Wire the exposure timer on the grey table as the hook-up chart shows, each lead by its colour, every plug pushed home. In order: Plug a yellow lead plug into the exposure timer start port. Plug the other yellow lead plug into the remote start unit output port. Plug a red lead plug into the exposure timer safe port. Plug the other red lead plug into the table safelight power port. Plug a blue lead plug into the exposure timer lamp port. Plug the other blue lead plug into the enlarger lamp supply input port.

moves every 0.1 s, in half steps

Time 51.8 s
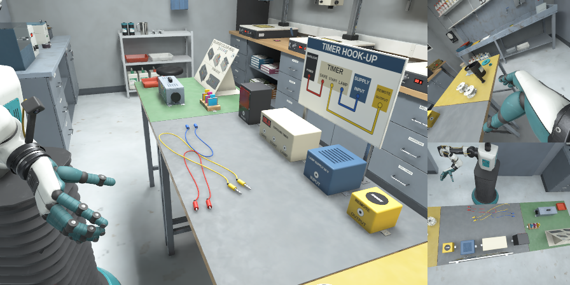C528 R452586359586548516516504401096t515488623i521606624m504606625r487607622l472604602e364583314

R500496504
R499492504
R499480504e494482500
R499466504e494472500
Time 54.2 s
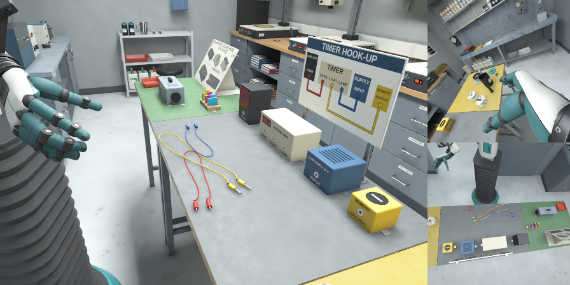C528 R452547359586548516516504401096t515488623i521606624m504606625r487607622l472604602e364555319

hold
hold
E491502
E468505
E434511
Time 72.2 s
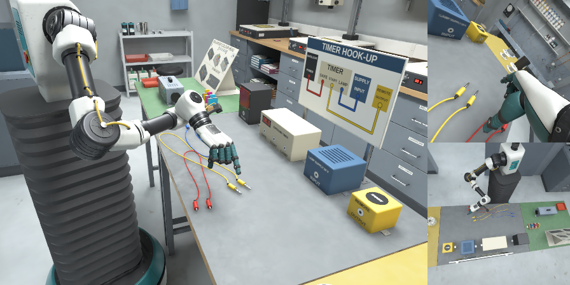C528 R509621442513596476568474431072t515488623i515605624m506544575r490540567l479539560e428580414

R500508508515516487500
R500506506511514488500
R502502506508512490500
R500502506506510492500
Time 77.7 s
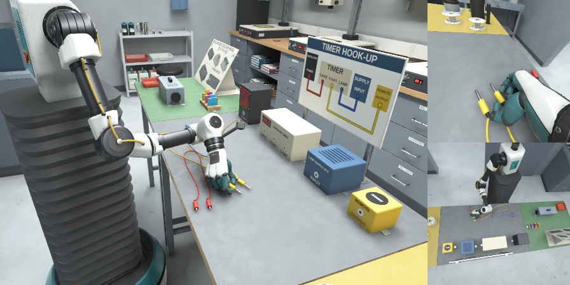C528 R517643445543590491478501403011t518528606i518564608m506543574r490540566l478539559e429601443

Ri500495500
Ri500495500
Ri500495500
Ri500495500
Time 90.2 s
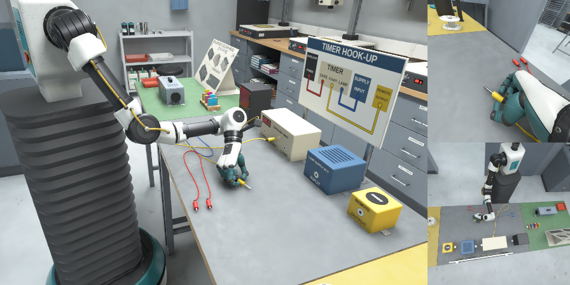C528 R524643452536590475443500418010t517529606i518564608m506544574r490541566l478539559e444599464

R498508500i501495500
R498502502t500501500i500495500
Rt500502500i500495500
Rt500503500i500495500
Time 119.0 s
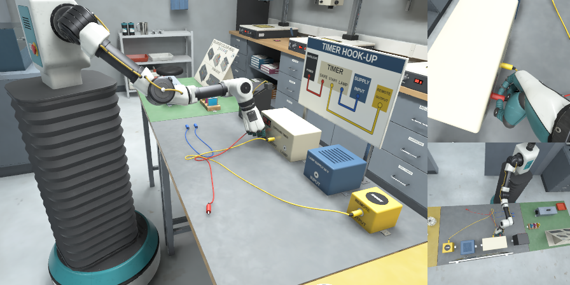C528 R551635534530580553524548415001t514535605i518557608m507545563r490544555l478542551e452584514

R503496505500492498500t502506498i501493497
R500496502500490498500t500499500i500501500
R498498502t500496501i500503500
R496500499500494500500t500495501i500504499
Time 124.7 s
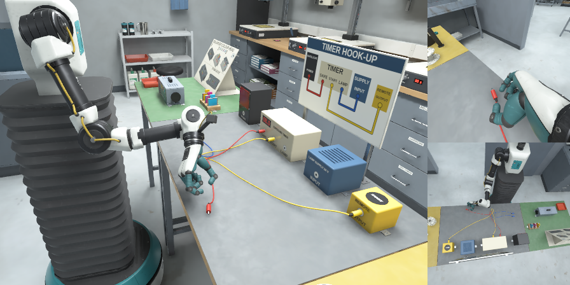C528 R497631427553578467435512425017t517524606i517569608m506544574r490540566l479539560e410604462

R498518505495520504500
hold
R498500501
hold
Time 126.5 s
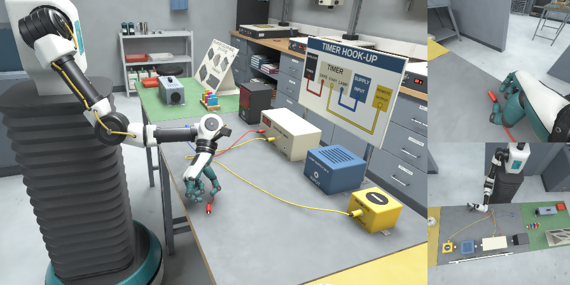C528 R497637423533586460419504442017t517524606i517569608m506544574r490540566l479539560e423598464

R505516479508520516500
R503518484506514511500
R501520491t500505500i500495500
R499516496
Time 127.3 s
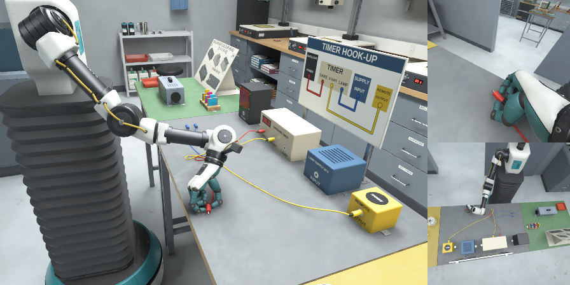C528 R498643419522590461413500450008t517530606i518562608m506544574r490540566l479539560e432591465

Rt500503500i500495500
Rt500503500i500495500
Rt500506497i501493496m500500499r500500499l500500499
Rt501513493i503487491m501500497r500500497l500500497
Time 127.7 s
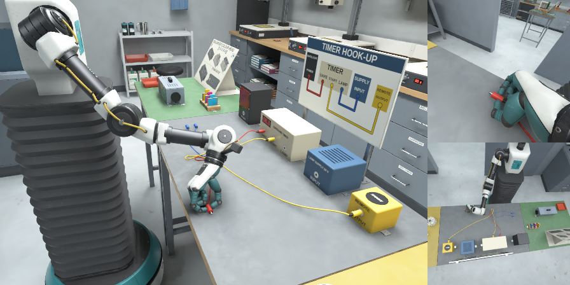C528 R498644419522590461413500450003t518532606i518558608m506544574r490540566l479539560e432591465

Rt502519489i504483487l501500497
Rt502514493i503487492m500500497r500500497
Rt501511495i502488494m500500497r500500497l501501497
Rt501508497i502490496m500500497
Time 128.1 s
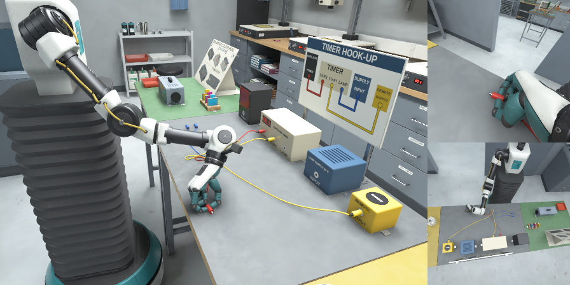C528 R498644419522590461413500450001t518535605i520557607m506544570r490540562l479539556e432591465

Rt501511495i501487493m500500497r500500497l500500498
Rt502513493i499485491m500500497r500500497l500500498
Rt503515491i501484489m500500497l500500498
Rt504518489i503481487m500500497r500501498l500501498
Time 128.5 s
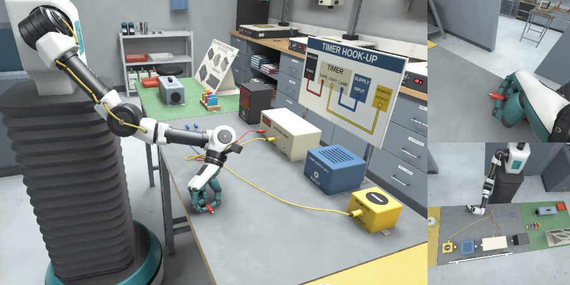C528 R498644419522590461413500450001t517535605i519557607m507544566r491540559l479540553e432591465

R499486503500498500500t504519489m500500497
R499472503500496500500m500501498r499501499l500501499
R503454501500486496500t503517490i504482488r499501499l500501499
R505444502502478495500t502513493i503485491m500501498r500501498
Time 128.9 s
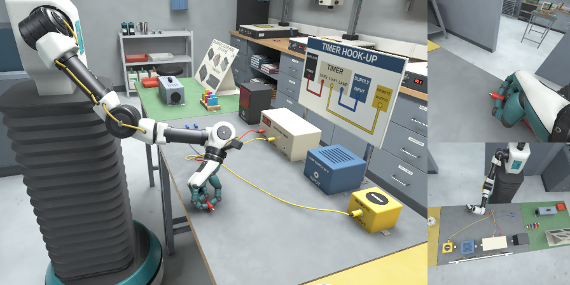C528 R499640419524590463415501447001t518535605i519557607m507544563r490541557l479541552e430592464

R508438504502470493500t501509496i502489494m500501498r500501498l500501498
R508438504502468493500t502507497i502491495r500501499l500501499
R506450504502472493500r500502499
R505462502500480496500m500500501
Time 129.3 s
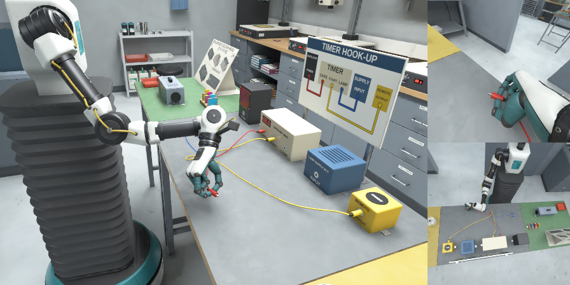C528 R501629420535589470428505431002t518534606i519557608m507545561r490542555l478542550e424596459

R501478504499488498500
R501488502499496498500
R499496503
hold
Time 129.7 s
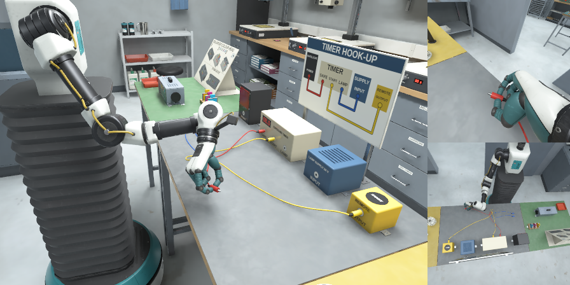C528 R501626420538588472432506427002t518534606i520557608m506545562r490543555l478542550e422597458

hold
B500500502
B499500508
B499500517
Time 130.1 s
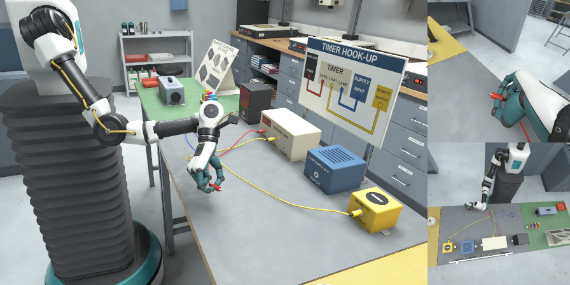C528 R503626422538588473433506426002t518534606i520557608m506545562r490543555l478542550e423597459

B498501528
B498501538
B497501547
B496501555
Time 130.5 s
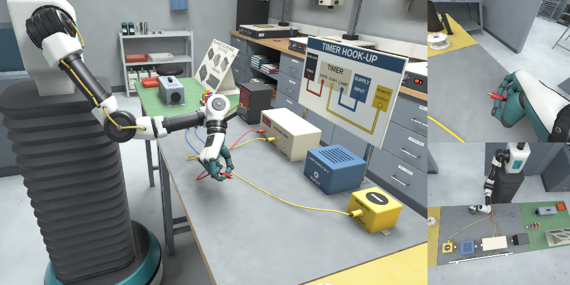C528 R512626439541588477442506419002t518534606i520557608m506545562r490543555l478542550e428597465

B495501563
B495501569
B495501574
B495502579
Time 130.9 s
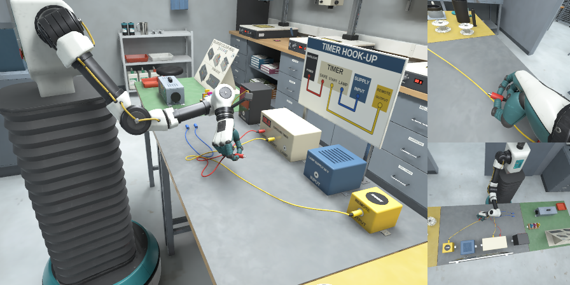C528 R523626470545588486459506409002t518534606i520557608m506545562r490543555l478542550e435597478

B495502582
B495502585
B494501586
B494501583
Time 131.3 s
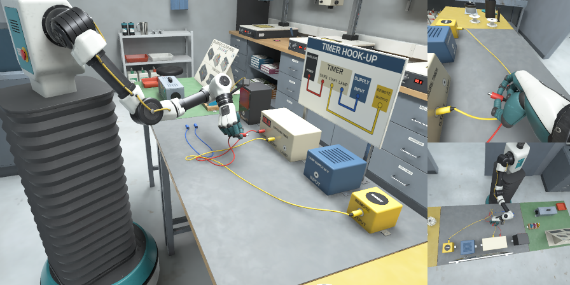C528 R528626510547588497482506402002t518534606i520557608m506545562r490543555l478542550e441597497

B494501582
B495502579
B495502574
B496501568
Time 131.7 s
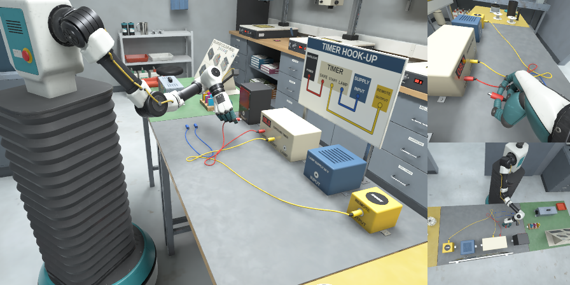C528 R524626546546588508505506400002t518534606i520557608m506545562r490543555l478542550e442597514

B496501562
B496501555
B497501546
B498501537
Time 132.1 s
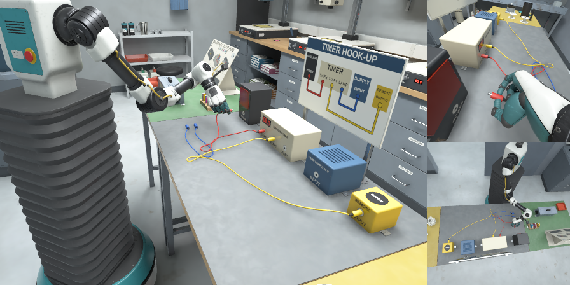C528 R517626570545588515520506402002t518534606i520557608m506545562r490543555l478542550e440597526

B498501527
B498500516
hold
hold
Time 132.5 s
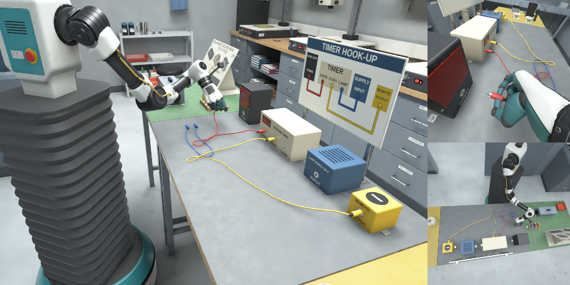C528 R514626576544588516524506403002t518534606i520557608m506545562r490543555l478542550e439597530

hold
hold
R496496499502500501500
R492500497511496506500
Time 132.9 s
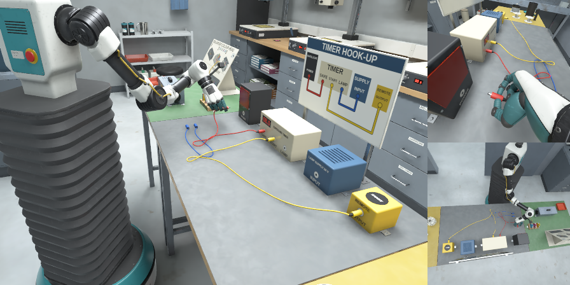C528 R514626576543588517524507403002t518534606i520557608m506545562r490543555l478542550e439597530

R491504496522494511500
R502516497529490514500
R516524502534490518500t502509495i501489493r499500501
R532528507536490519500
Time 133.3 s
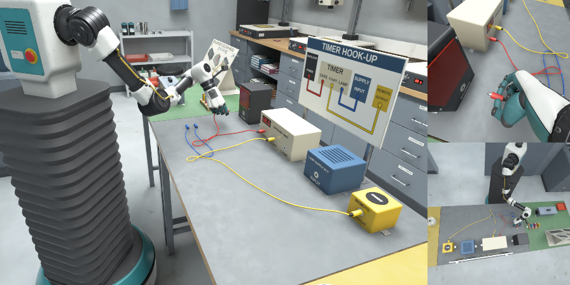C528 R515631577533587538528529408002t519534606i521557608m506545562r490543556l478542550e443597521

R540526510536490519500t502511494i501487492
R536520509529490514500t502513493i500485490
R524512505520492510500t503515492i502484489
R510502503t503517490i504483488
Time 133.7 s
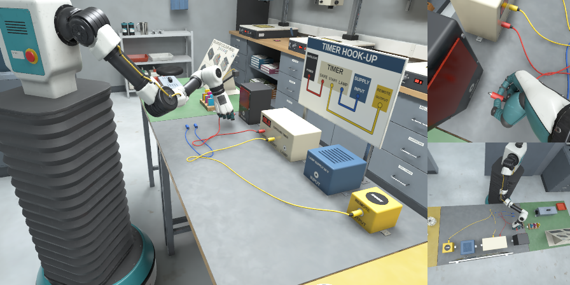C528 R522635579522581554529547417002t519534605i518557608m506545562r489543556l478542550e451593513

R503498502504498501500t502517491
R500496500t501512494i503487492m500500499r500500499
R498496499t501507497i502491495
Rt501507497
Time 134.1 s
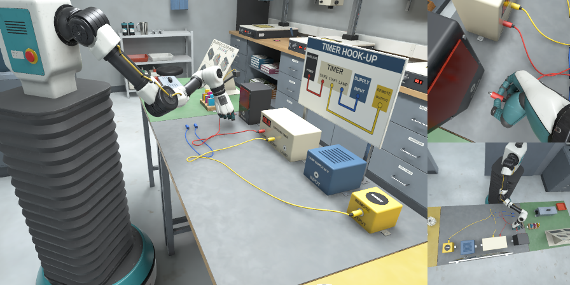C528 R522635579522581555529548417002t520534606i519557608m507545561r490543555l478542550e452593512

R503496502m500500501
R515498506501496496500
R524498511502492494500
R530498513503490492500
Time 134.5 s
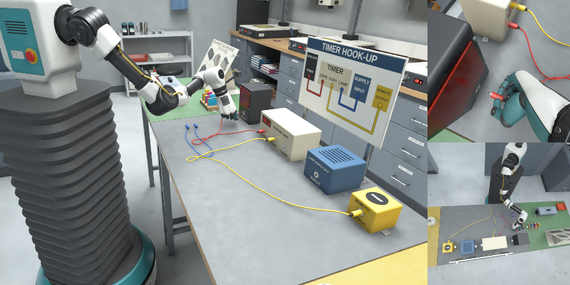C528 R525635581522580556533548419002t520534606i519557608m506545562r490543555l478542550e452592514

R527496510502492494500
R520496507501496496500
R509496504
R502498501
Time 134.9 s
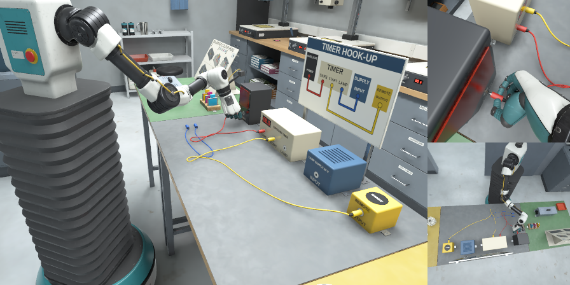C528 R529635582522579557537548420002t520534606i519557608m506545562r490543555l478542550e453591516

R498496499501500498500
hold
hold
R502496501
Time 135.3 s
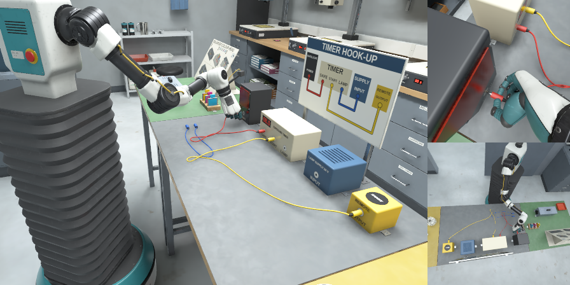C528 R530635582523578558537548420002t520534606i519557608m506545562r490543555l478542550e453591516

R506496502500502500500
R509496504
R510494507500504500500
R510494507
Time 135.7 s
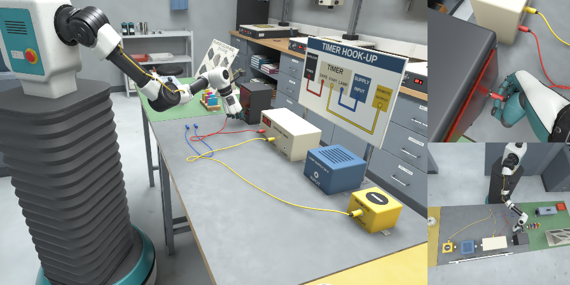C528 R531635583523579557535548420002t519534606i519557608m506545562r490543555l478542550e454590518

R510492507500504500500t501510495i502488492
R511492508t501512494i502486490
R513492510500504500500t501514493i503484489
R514492511500504497500t503516492i504482488
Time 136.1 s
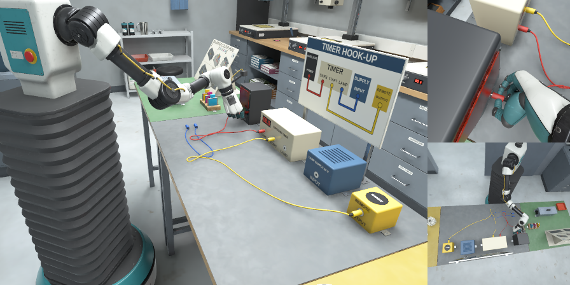C528 R533635583524579556533548419002t517535605i519557608m506545562r490543555l478542550e454589521

R516490512500504497500t504517491i504480486
R516490512t505518490i505480485
R513492512501502498500i505480485
Rt503519489i504480486
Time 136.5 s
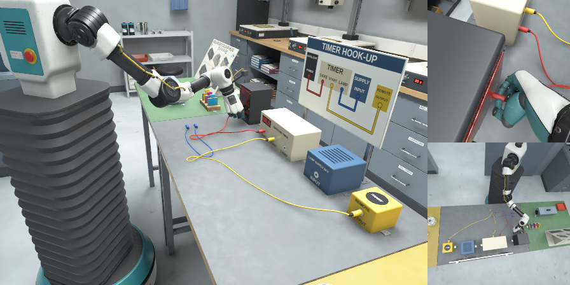C528 R534635584526579555531547418001t517535605i518557608m506545562r490543555l478542550e454589524

hold
hold
R506492505501496498500t502510495i502489494
R500494500501492498500t501500500i500499500
R497496498500490500500t501497501i500502500
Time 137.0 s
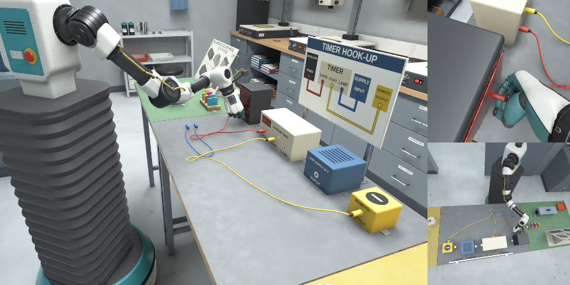C528 R534635584526578556533548419002t516535605i518558608m506545562r490543555l478542550e454589522

R495498496500492500500t501495501i500503500
R492498497t500489500i499511499m500499503r500499502l500499501
R489496494t499488500i498512499m500499506r500498506l501498505
R481482486500498500500t500493500i499508499r500499504l500498504
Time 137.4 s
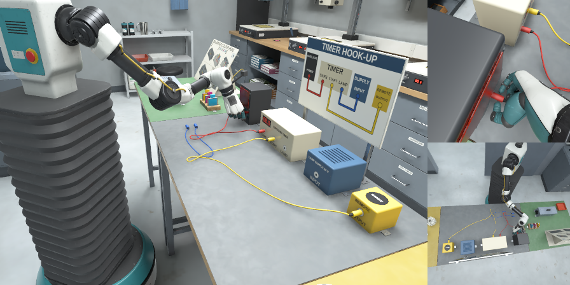C528 R533635583524578557536548420017t516524606i517568608m506544566r490542558l478541552e454590520

R467468473498496499500t501499501i500502500m500500506r500497504l501498506
R447456464496488495500t501502501m500500505r500499505
R428452459493480492500m500499505l501500504
R411454456490474487500r500501503l500500502
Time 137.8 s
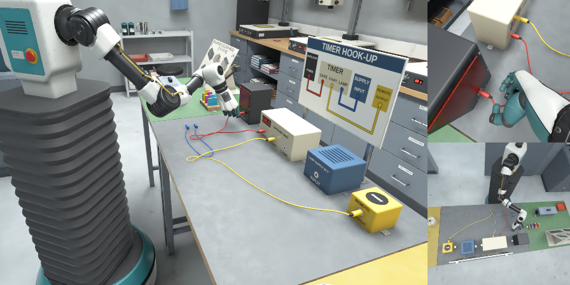C528 R524628577522579557543545421018t517524607i517570607m506544573r490540564l479539558e454591505

R400460453489470484500r500500502
R391472452489466482500
R391482449490466483500
R391492449491466481500
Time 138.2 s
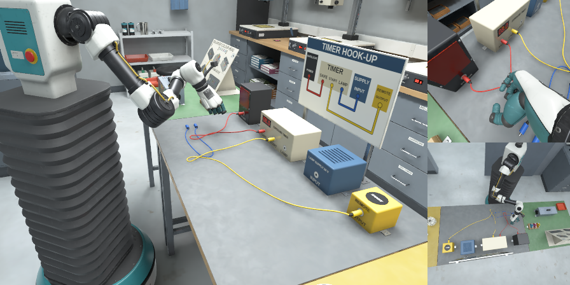C528 R504623567520581555563533430018t517524607i517570607m506543574r490540566l478539559e451591485

R391500449494466481500
R388512450494464481500
R391520452497466480500
R399532458497466480500
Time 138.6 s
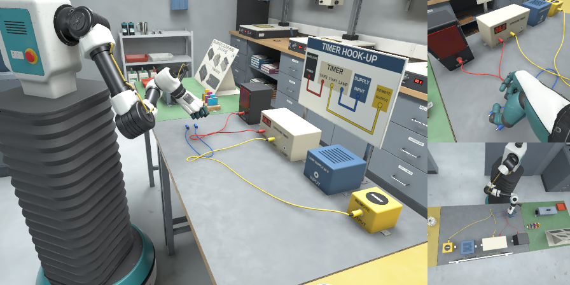C528 R483624557517580557581521446018t517524607i517570607m506543574r490540566l478539559e435594467

R411542466500468480500
R433546480500474483500
R459540492501482488500
R482524501
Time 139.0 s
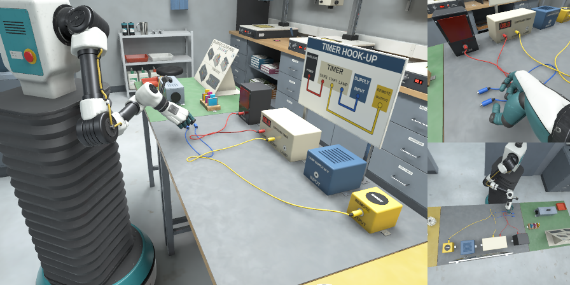C528 R469632552516579560591511461018t517524607i517570607m506543574r490540566l478539559e411597458

hold
hold
hold
hold
hold
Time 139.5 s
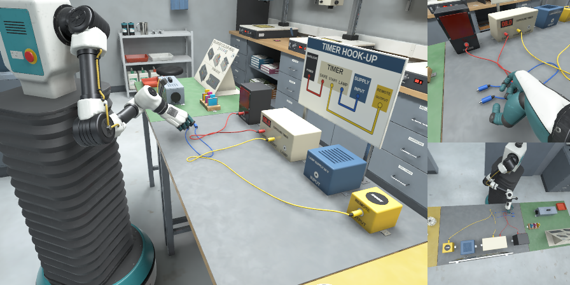C528 R468634552516578560592510462018t517524607i517570607m506543574r490540566l478539559e409597458

hold
R500498507
hold
hold
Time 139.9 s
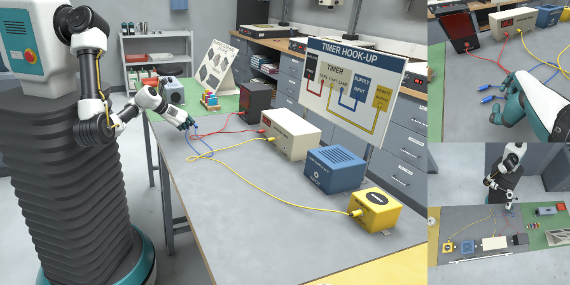C528 R468634553516578560592510462018t517524607i517570607m506543574r490540566l478539559e409597459

hold
R502504511491494498500
R507508520480488497500
R510512527471484499500
R510514530470482500500
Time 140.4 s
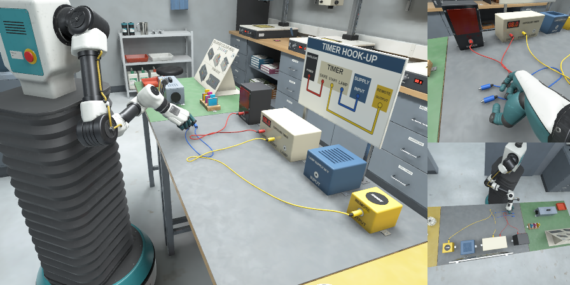C528 R470636555513584552594506467018t517524607i517570607m506543574r490540566l478539559e410600464

R511516528471484499500
R509518524477486498500
R506522519484492498500
R500524513493496500500t500505500i500495500
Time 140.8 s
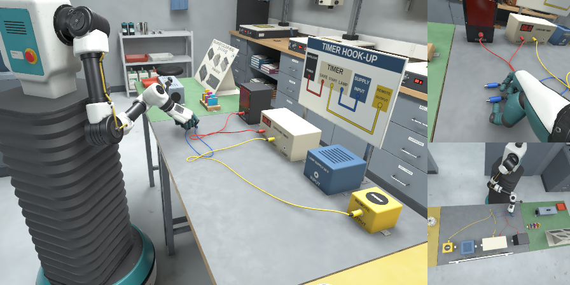C528 R472640559509592539597500476018t517524607i517570607m506543574r490540566l478539559e411605473

R500518507
R499512504i500495500
R499506502i500495500
R499504502i500495500
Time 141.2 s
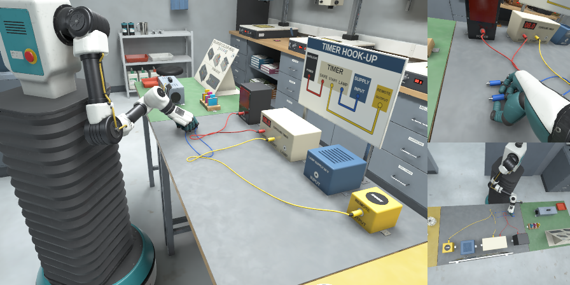C528 R472643560509592538597500476010t517529607i518564608m506543574r490540566l478539559e410605474

Rt500502500i500495500
Rt500503500i501495500
R499500502t500504500i501495500
Ri500497500
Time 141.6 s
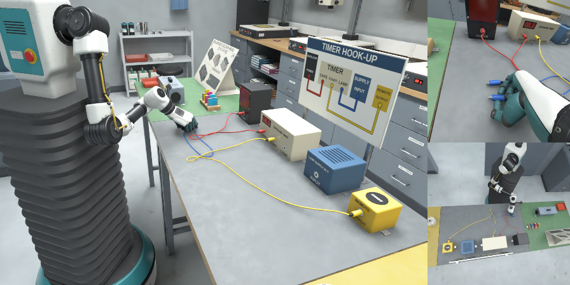C528 R472643560509592538597500476005t518531607i518559608m507543574r490540566l478539559e410605474

Rt500507497i501493496m500500499r500500499
Rt502515492i503486491m500500497r500500497l501501498
Rt502520487i504481486
Rt501515491i503486491m500500497r500500497l501501497
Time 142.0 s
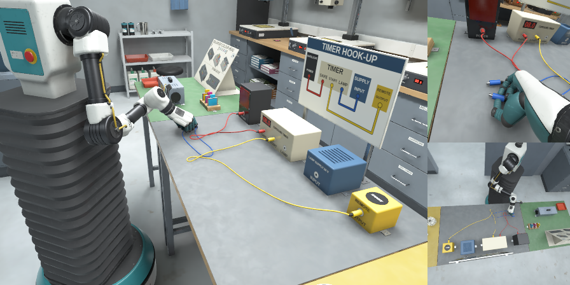C528 R472644560509592538597500476001t519534606i519557606m507543571r490540564l479540557e410605474

Rt500512494i502488495m500500497r500500497
Rt500509496i501491497m500500497l500500498
Rm500500497r500500497l500500498
Rt501511494i500489494m500500497l500500498
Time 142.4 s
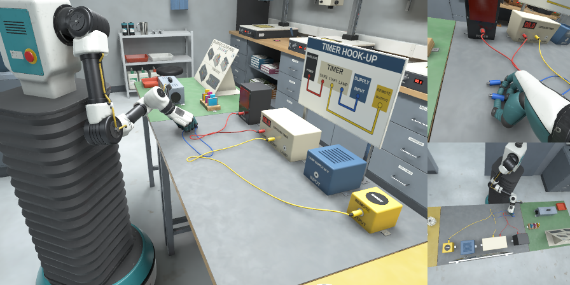C528 R472644560509592538597500476001t518534606i518557608m507543568r490540561l479540555e410605474

Rt501514492i503487492m500500497r500501497l500501498
R499492502500502500500t501516491i503485491m500500497l500501498
R500478503500504500500t501518489i503483489r500501498l500501498
R504460505503510502500t501513492i503487493m500501498r500501498l500501498
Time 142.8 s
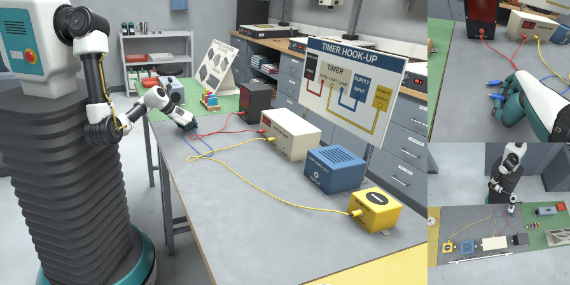C528 R472642560509592538597500475001t518534606i519556607m507543564r490541558l478541552e410605474

R506448505506520505500t500509495i501491496m500501498l500501498
R510440507508530506500t501509495r500501499
R510438507508534506500m500501499r500502499
R510448507508532506500t501512493i502489493m500501500
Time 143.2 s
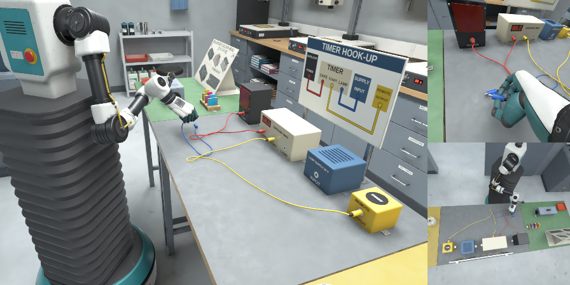C528 R474632561513590541591506459002t518534606i518557608m507545562r490542556l478542550e414606480

R508460506506524505500t500510494i502490494
R505476504502514504500t501509495i502491495
R500488503500506503500
hold
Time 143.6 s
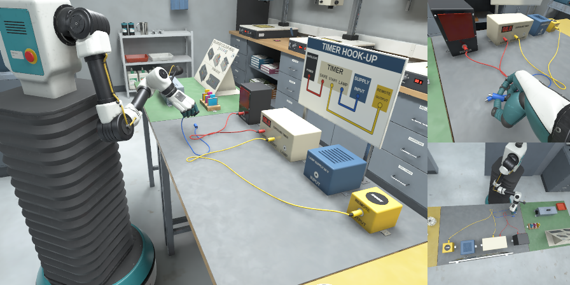C528 R475626561515590542585510449002t518534606i519557608m507545562r490543555l478542550e416607484

Rt500509495
hold
B499499499
B495496493
